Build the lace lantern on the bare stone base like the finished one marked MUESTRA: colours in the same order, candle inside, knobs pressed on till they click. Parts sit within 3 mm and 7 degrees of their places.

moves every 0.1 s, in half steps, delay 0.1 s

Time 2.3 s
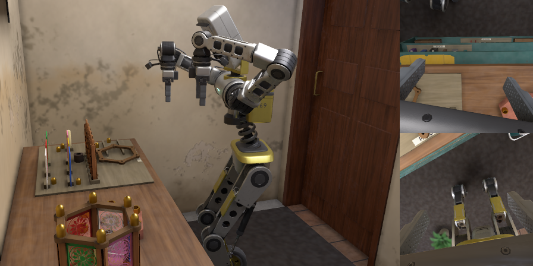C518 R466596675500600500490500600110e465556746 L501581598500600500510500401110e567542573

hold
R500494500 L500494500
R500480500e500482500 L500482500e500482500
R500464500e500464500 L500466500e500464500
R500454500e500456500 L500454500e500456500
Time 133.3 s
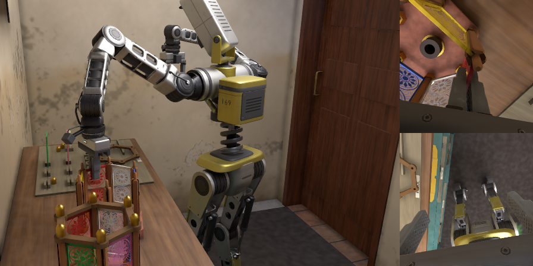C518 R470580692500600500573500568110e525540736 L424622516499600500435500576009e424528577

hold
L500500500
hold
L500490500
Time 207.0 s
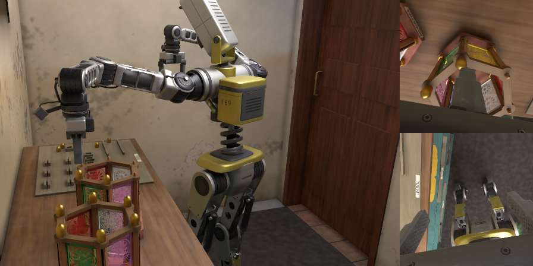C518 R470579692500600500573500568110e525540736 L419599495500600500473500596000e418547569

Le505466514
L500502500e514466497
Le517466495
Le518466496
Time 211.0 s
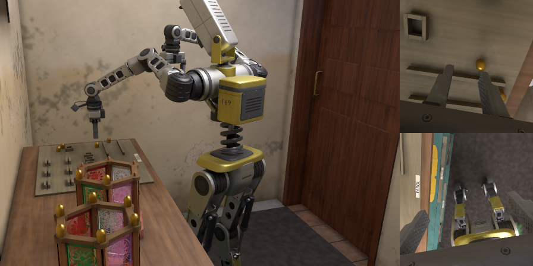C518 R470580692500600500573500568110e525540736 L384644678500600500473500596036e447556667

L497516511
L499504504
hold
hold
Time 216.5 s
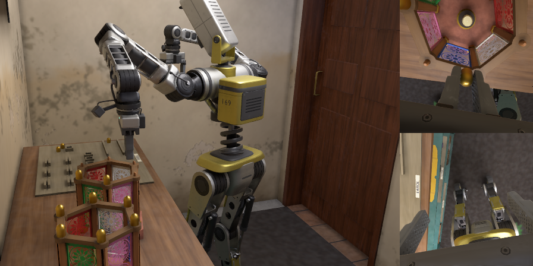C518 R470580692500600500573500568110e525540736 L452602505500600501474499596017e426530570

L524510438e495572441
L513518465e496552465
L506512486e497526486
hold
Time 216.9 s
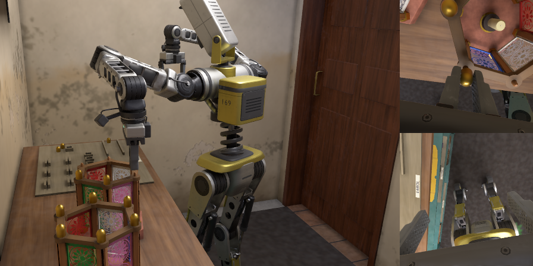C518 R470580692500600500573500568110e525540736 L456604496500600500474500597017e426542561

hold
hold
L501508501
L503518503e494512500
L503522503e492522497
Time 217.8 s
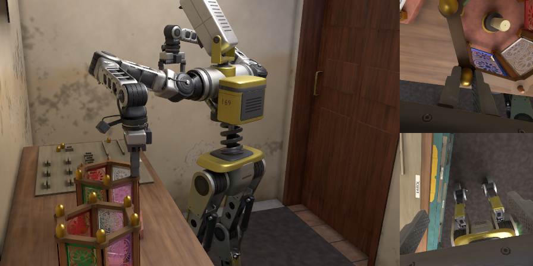C518 R470580692500600500573500568110e525540736 L456609496500600500474500597017e424546560

hold
L500504500500500500512
hold
hold
hold
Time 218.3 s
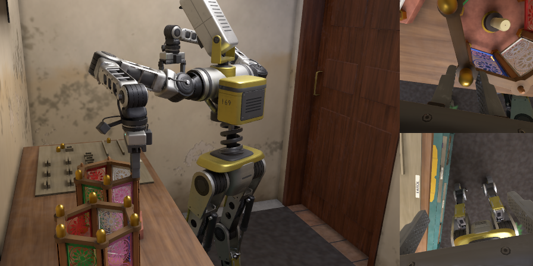C518 R470580692500600500573500568110e525540736 L456609496500600500474500596029e424546560

L500492500
L500478500
L500472500
L500474500
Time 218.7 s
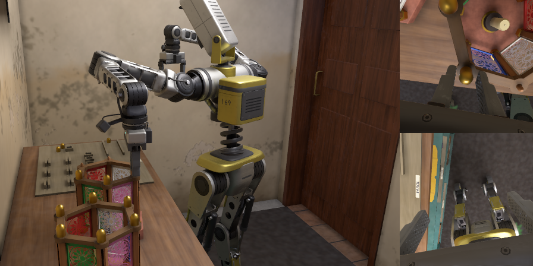C518 R470580692500600500573500568110e525540736 L456606496500600500474500597029e424545561

L500480500
L500486500
hold
L500498500
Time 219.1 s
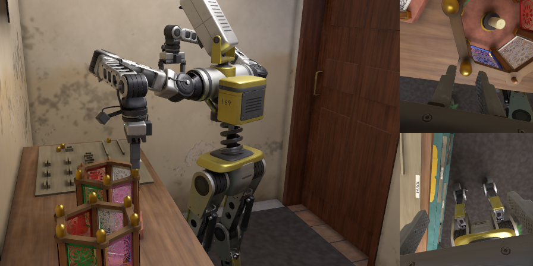C518 R470580692500600500573500568110e525540736 L456602496500600500474500596029e424544561

L500500500500500500471
hold
hold
hold
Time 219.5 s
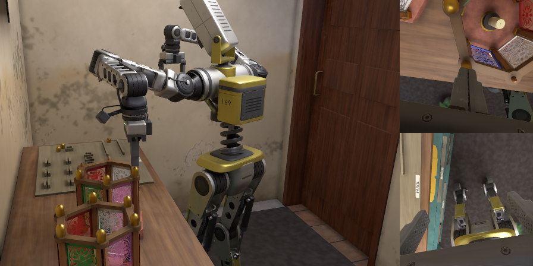C518 R470580692500600500573500568110e525540736 L456602496500600500474500596000e424544561

hold
L500506500
L499516499
L499524499
L499530501
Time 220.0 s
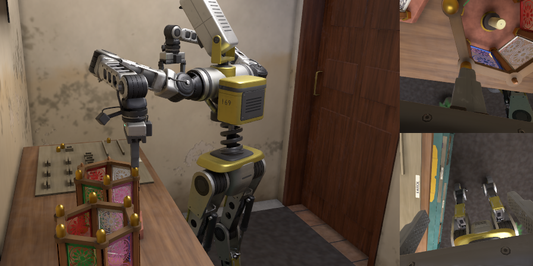C518 R470580692500600500573500568110e525540736 L456603496500600499474501597000e424544561

L499540501
L497546500
L496548501
L497548503507498502500
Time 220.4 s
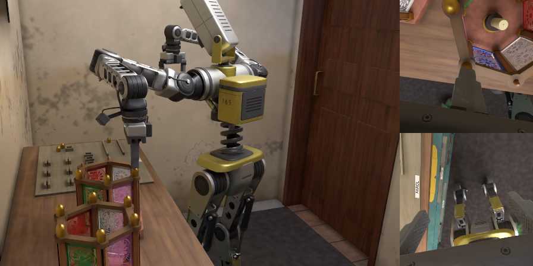C518 R471580693500600500573500568110e525540736 L456604496500600497474503597000e424544561

hold
hold
L497538503
L499526504
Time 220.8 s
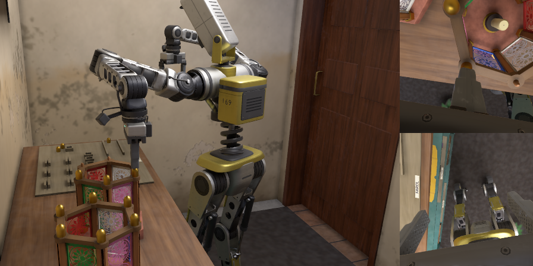C518 R471580693500600500573500568110e525540736 L456604496500600497474503596000e424544561

L499516501
L500506500
L501504501
hold
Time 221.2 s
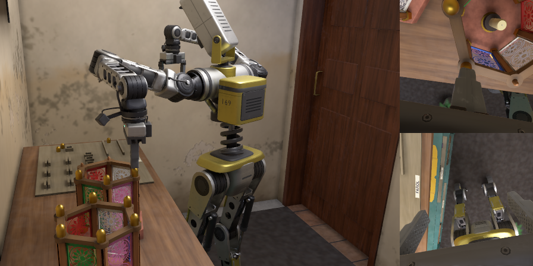C518 R470580692500600500573500568110e525540736 L456604496500600500473500596000e424545561

hold
hold
L499486504
L497470514500502500536
L491468539500506500500
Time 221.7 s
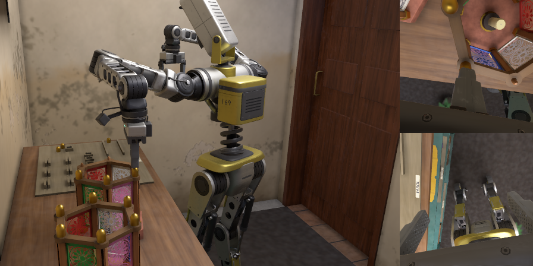C518 R470579692500600500573500568110e525540736 L456602497500600500474500596000e424543562

L479482568500510500500
L462498584500512500500
L445512590501514499500
L431516581501514499500e476484593
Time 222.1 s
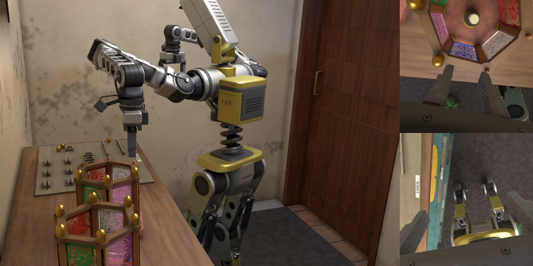C518 R470580692500600500573500568110e525540736 L450599512499600500481500598036e419534580

L421518571501514499500
L411524561500512500500
L410534551501510501500
L423554538501508501500
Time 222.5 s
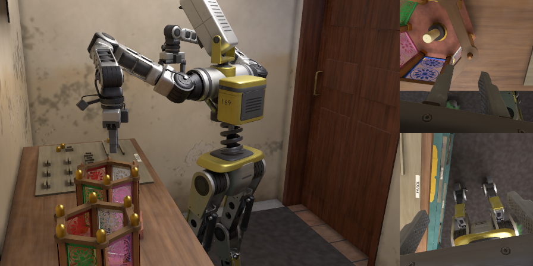C518 R470580692500600500573500568110e525540736 L431604527500600499491501600036e415534597

L437568527501506501500
L456560518500504500500
L476540509500502500500
L490520504
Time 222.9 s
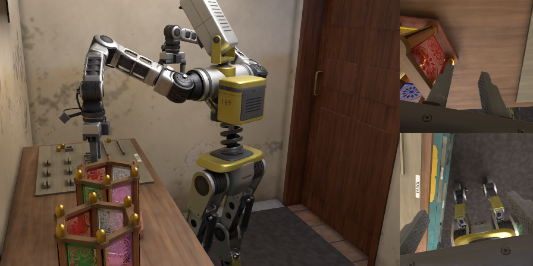C518 R470580692500600500573500569110e525540736 L419617533501600500496500600036e414537600

hold
hold
hold
B500500495
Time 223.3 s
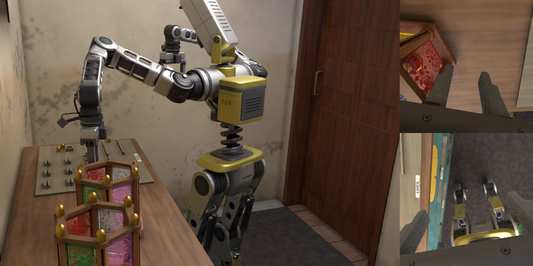C518 R470580692500600500573500568110e525540736 L419618533500600500496500600036e414537600

B500500483
B500500467
L500500503500502500500 B500500451
R501500501 B500500440
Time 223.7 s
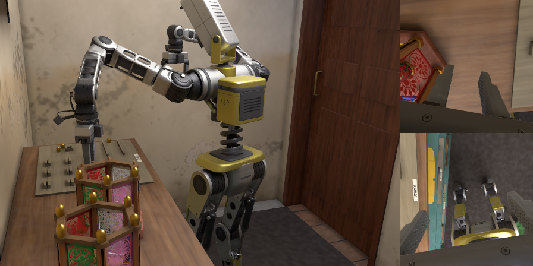C518 R476580697500600500579500561110e535540736 L410618544500600500505500600036e411537611

R501500501 L499500501 B500500436
R501500501 L499500501 B500500437
B500500442
B500500453
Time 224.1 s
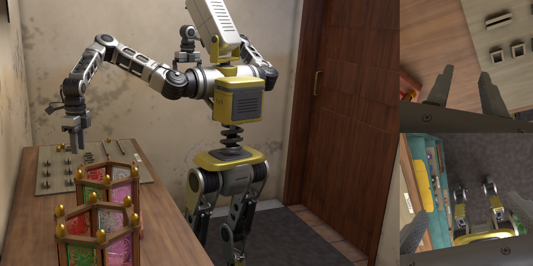C518 R492580708500600500590500543110e555540734 L394618572500600500527500596036e410537635

L501500499 B500500468
L500500497 B500500485
R497500497 L500500494
hold
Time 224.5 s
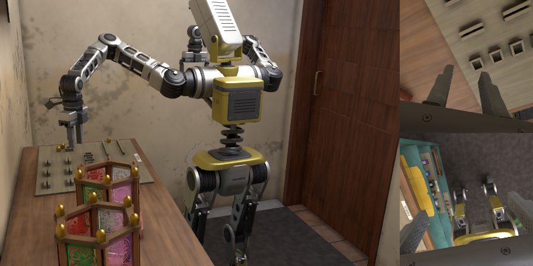C518 R495580709500600500592500540110e561540732 L392618577500600500531500595036e410537642

hold
hold
L494504514500502500500
L485508531500504500500
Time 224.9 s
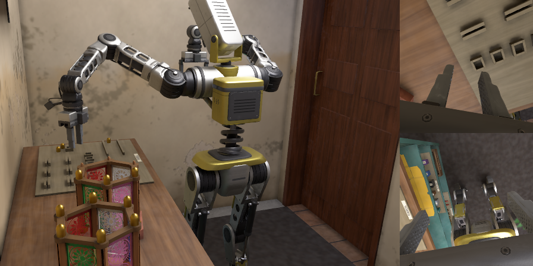C518 R494580709500600500592500540110e561540732 L391619578500600500531500595036e410537642

L474514556500508500500
L462520579500512500500
L457522588499512501500
L456522593500512500500
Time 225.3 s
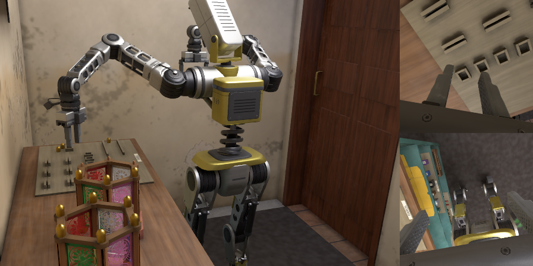C518 R494580709500600500592500540110e561540732 L383623596500600500539500592036e414538652

L456524593500512500500
L456524593500512500500
L456524593500514500500
L456524593501514501500
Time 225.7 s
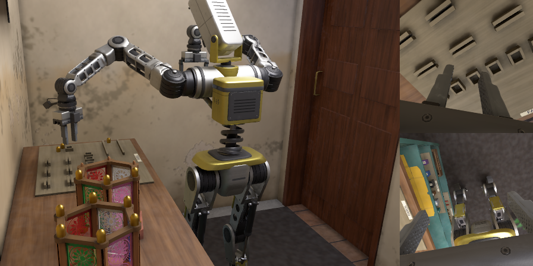C518 R494580709500600500592500540110e561540732 L373629617501600499548500588036e418542662

L456522593501512501500
L456522593500512500500
L457524591500512500500
L456524593501514501500
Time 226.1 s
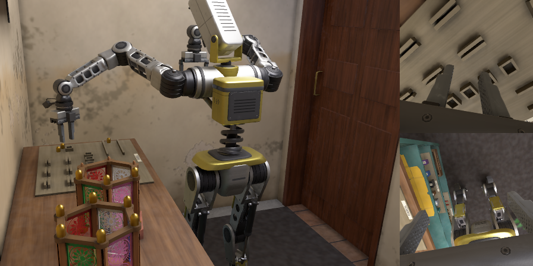C518 R494580709500600500592500540110e561540732 L363634637500600499556500583036e421548668

L456522593501514501500
L456522593501512501500
L456524593501512501500
L455524591501512499500
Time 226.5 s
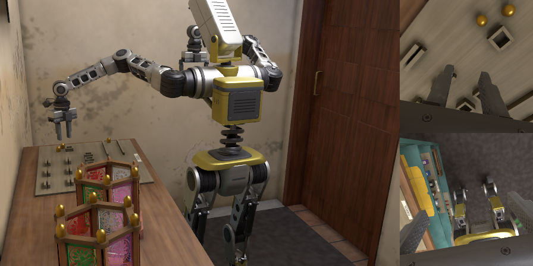C518 R494580709500600500592500540110e561540732 L354639658500600500564500576036e420557671

L456526587500512500500
L460528580501512501500
L474528556501508501500
L485526528501504501500
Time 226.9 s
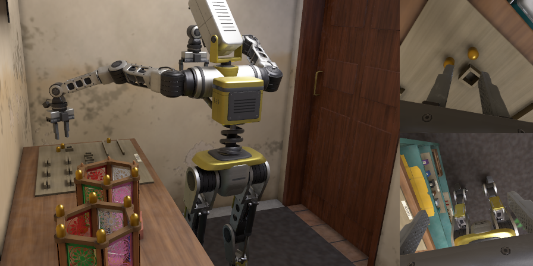C518 R494580709500600500592500540110e561540732 L347645672500600499570500572036e415569667

L493516510
hold
hold
hold
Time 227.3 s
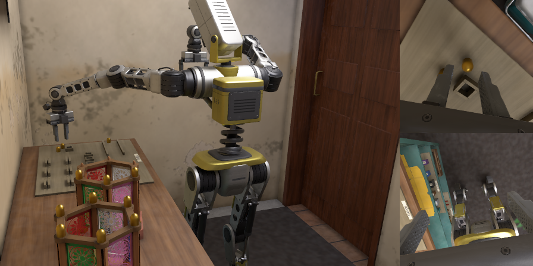C518 R494580709500600500592500540110e561540732 L346647674500600500570500571036e415571665

hold
L499508501
L500520503
L501532501
L500538500
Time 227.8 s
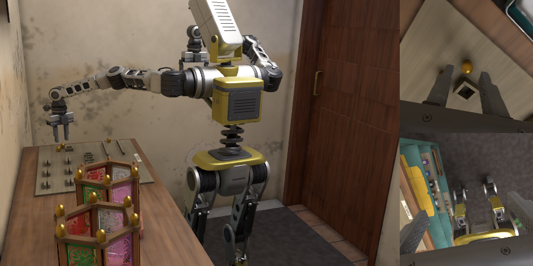C518 R494580709500600500592500540110e561540732 L346651674500600500570500571036e414574665

L500532500
L500522500
L500510500
hold
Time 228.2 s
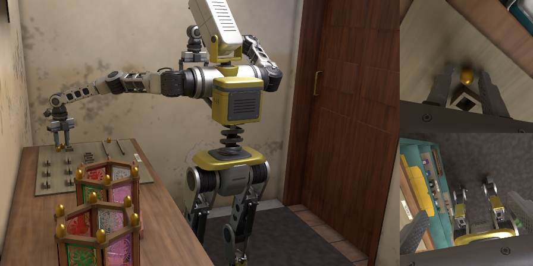C518 R494580709500600500592500540110e561540732 L346656674500600500570500571036e413578663

hold
L500500500500500500464
hold
hold
